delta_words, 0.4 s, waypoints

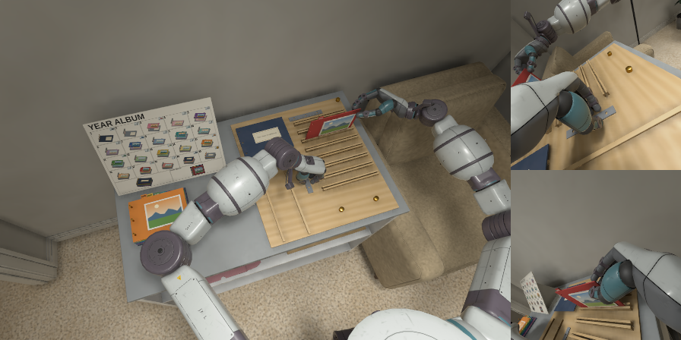R 388 936 710, -91 31 -27, -29 -1 96, 12, tips 21 42 154, 30 74 154, 6 75 154. L 197 1050 475, 1 100 0, -97 1 -26, 13, tips 22 -41 154, 30 -75 154, 6 -75 154. Base. Camera 1080, 0 90 44, 100 0 0

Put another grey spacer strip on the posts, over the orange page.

R left 2 down 2 near 2 tipaway 0 close 1t500502500i500499500m500500500 L down 2 tipaway 0 close 1t500498499m500500500 B500500500
